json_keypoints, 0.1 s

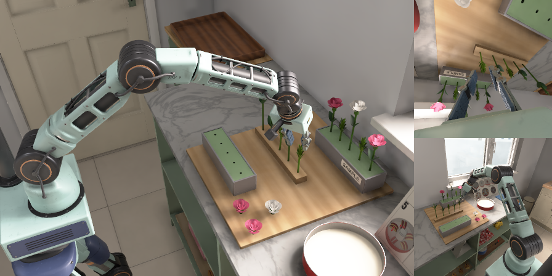R 724 -83 184, 34 25 -91, -58 81 0, 36. Base. Camera 157 -936 1042, 25 73 -64, 93 -36 -6
{"arm": {"points": [682.7, -112.2, 293.2, 739.9, -105.3, 184.3, 707.5, -59.8, 184.5]}, "base": [0.0, 0.0, 0.000]}

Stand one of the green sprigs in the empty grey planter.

{"arm": {"points": [693.9, -105.2, 271.1, 751.5, -98.4, 162.4, 719.1, -53.0, 162.4]}}
